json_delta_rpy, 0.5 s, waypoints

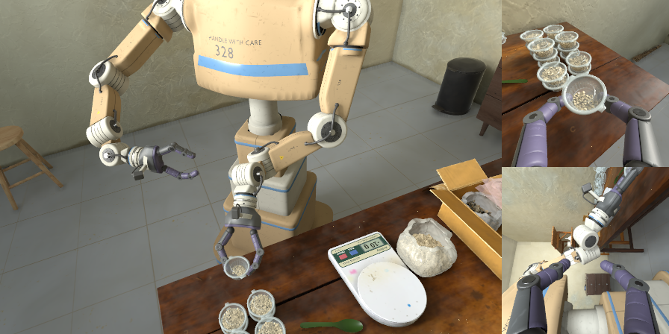R 381 -54 916, -21 98 -8, 2 -7 -100, 46, tips 0 -31 146, 0 31 147. L 554 155 777, 82 20 -54, 23 -97 0, 38, tips 0 27 145, 0 -28 146. Camera 897 425 1458, -66 -38 -65, -42 90 -10

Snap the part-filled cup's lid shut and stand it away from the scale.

{"right": {"position": {"x": 0.1, "y": -1.4, "z": -0.2}, "rotation": {"roll": -0.1, "pitch": 0.0, "yaw": 0.0}, "thumb": {"thumb_x": 0.0, "thumb_y": 0.2, "thumb_z": 0.2}, "index": {"index_x": 0.0, "index_y": 0.4, "index_z": -0.5}}, "left": {"position": {"x": 9.6, "y": -0.5, "z": -43.9}, "rotation": {"roll": 0.2, "pitch": 0.1, "yaw": 4.5}, "grip": 0.18, "thumb": {"thumb_x": 0.0, "thumb_y": -8.8, "thumb_z": -2.4}, "index": {"index_x": 0.0, "index_y": 12.8, "index_z": -3.3}}}
